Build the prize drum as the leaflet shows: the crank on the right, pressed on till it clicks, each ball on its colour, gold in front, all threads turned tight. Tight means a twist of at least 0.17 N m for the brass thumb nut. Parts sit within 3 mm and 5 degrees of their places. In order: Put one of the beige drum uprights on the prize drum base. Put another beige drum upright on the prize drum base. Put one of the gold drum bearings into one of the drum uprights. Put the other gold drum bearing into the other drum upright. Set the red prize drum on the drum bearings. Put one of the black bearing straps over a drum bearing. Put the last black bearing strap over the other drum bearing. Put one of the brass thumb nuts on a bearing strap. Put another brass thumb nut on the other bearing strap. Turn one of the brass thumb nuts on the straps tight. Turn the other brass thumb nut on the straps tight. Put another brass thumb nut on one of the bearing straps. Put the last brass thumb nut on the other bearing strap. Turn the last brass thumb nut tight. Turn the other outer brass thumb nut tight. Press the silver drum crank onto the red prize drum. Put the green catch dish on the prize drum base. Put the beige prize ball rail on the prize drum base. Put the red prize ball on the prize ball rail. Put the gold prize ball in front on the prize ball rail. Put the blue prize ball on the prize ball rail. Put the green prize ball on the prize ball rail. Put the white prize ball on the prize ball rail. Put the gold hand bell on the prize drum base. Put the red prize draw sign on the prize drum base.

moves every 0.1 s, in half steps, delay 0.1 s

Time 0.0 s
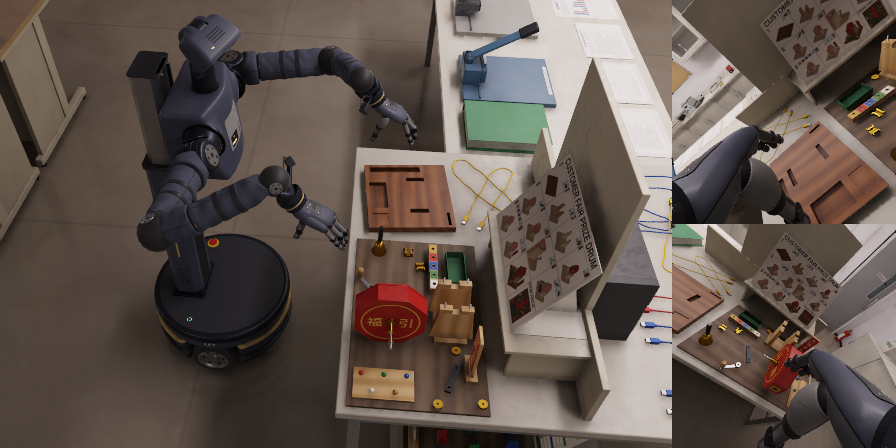C546 R491800535500600500600500490096t515488623i521606624m504606625r487607622l472604602e395781519 L544807641500600500400500510096t515512623i521394624m504394625r487393622l472396602e498787716

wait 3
Re497498499 Le501496502
Re496490500 L500502500e501492504
Re492480501 Le502492506
R501502502e488470502 Le502492506
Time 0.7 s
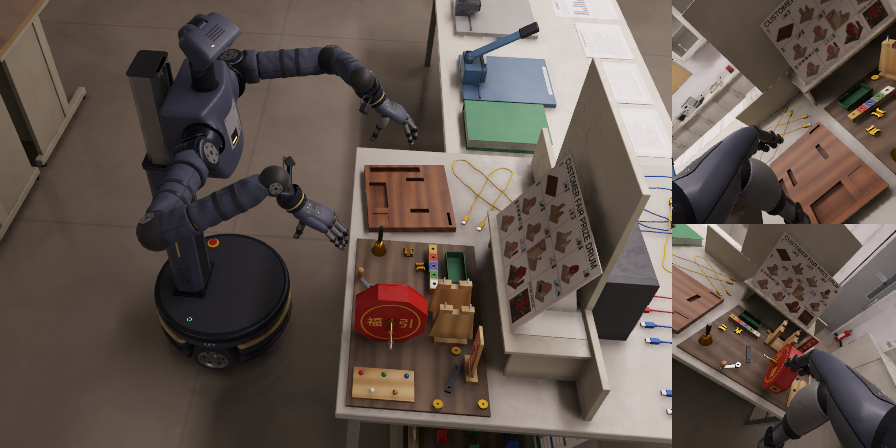C546 R491800534500600500600500490096t515488623i521606624m504606625r487607622l472604602e394780519 L544807641500600500400500510096t515512623i521394624m504394625r487393622l472396602e498786717

Re484462504 Le500488506
Re485456506 Le500486506
R498500501e487456505 Le500488506
Re486454503 Le500486506
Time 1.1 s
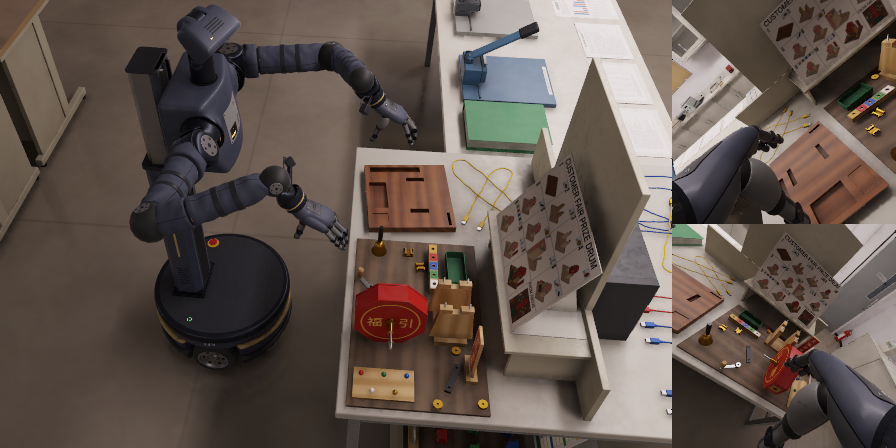C546 R492800535500600500600500490096t515488623i521606624m504606625r487607622l472604602e392772520 L544807641500600500400500510096t515512623i521394624m504394625r487393622l472396602e498783718

Re489448504 Le500482506
Re491450503 Le500482506
Re492452503 Le500482506
Re494454502 Le498482507
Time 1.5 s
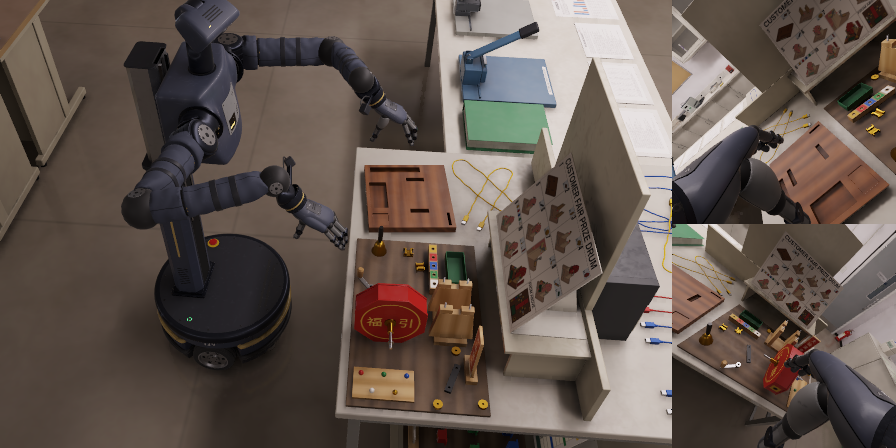C546 R491800535500600500600500490096t515488623i521606624m504606625r487607622l472604602e389762521 L544807641500600500400500510096t515512623i521394624m504394625r487393622l472396602e498780719

Re496454501 Le498482505
Re498454501 Le498482505
Re500454500 Le498480505
R500500500e502456499 Le498478505
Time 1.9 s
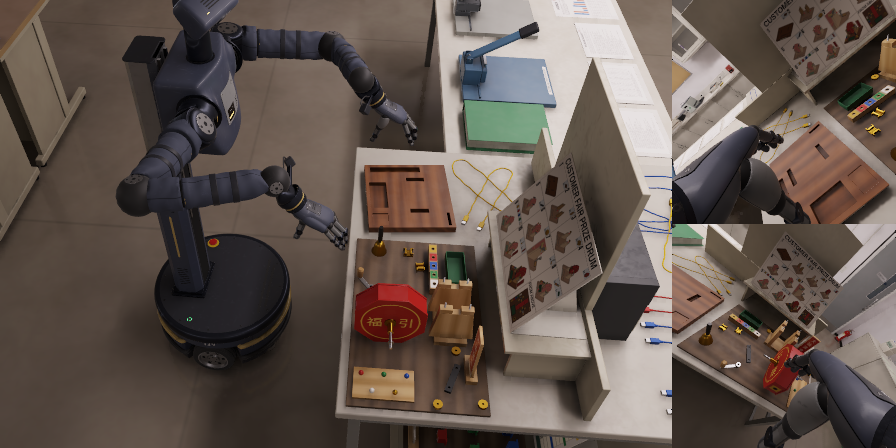C546 R491800535500600500600500490096t515488623i521606624m504606625r487607622l472604602e388752521 L544807641500600500400500510096t515512623i521394624m504394625r487393622l472396602e497775720

Re502460499 Le497478503
Re502466499 Le497482503
Re504470499 Le497486503
Re504476499 Le499488503
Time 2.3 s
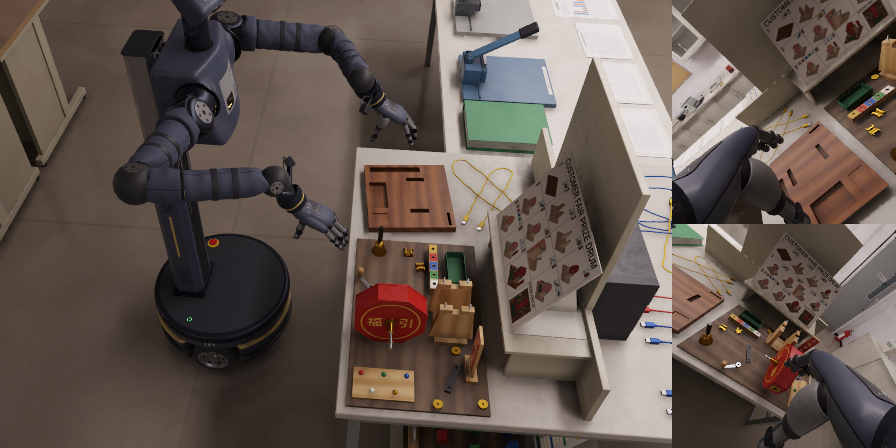C546 R491801535500600500600500490096t515488623i521606624m504606625r487607622l472604602e389741521 L544807641500600500400500510096t515512623i521394624m504394625r487393622l472396602e497770721

R500498500e502480499 L501498502e499488503
Re502484499 Le498490501
L500496500
hold
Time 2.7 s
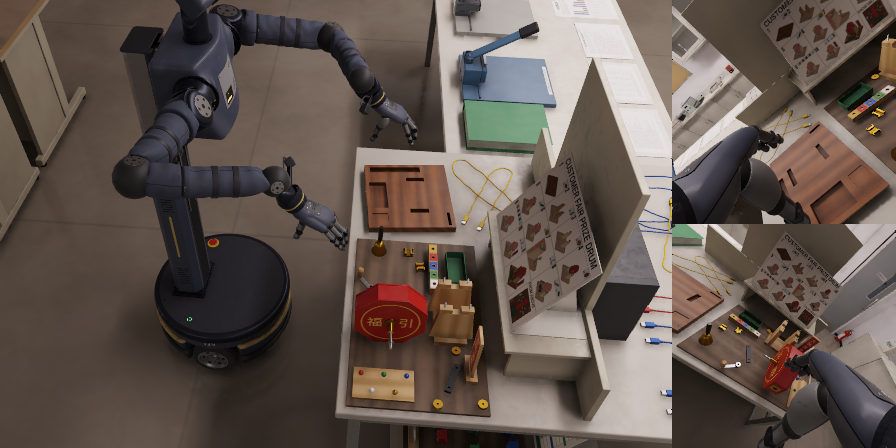C546 R491800535500600500600500490096t515488623i521606624m504606625r487607622l472604602e390738521 L544807641500600500400500510096t515512623i521394624m504394625r487393622l472396602e496768721

R500498500
hold
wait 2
R501498502
R505496513500498500500
